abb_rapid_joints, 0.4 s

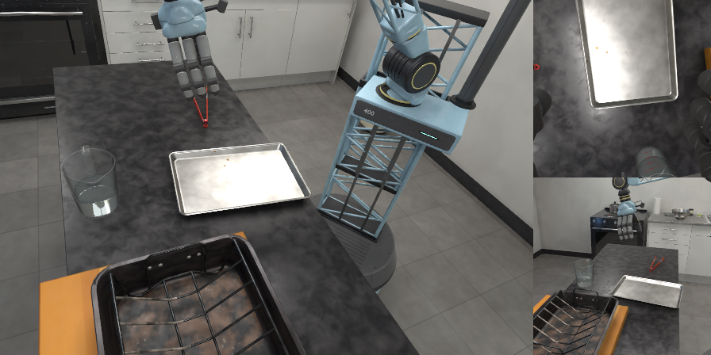R joints 37 37 1 67 4 92 -75, 647 -403 1243, -18 23 -96, 77 63 0, 140, tips 0 -83 176, 30 81 178, 0 81 178, -30 81 178. Torso joints 561. Camera 1301 108 1659, -68 -30 -67, -50 85 13
MoveAbsJ [36.8,36.6,1.2,67.4,3.7,92.4,-75.4], vmax, fine, tool0;
g_MoveTo 139.8;
Set_thumb [0.0,-82.5,176.1];
Set_index [30.3,80.6,178.0];
Set_middle [0.0,80.6,178.0];
Set_ring [-30.3,80.6,178.0];
Set_torso [561.2];

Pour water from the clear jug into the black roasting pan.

MoveAbsJ [39.5,44.8,-0.2,57.2,11.1,100.1,-63.8], vmax, fine, tool0;
g_MoveTo 140.0;
Set_thumb [0.0,-82.8,176.0];
Set_index [30.3,80.7,177.9];
Set_middle [0.0,80.7,177.9];
Set_ring [-30.3,80.7,177.9];
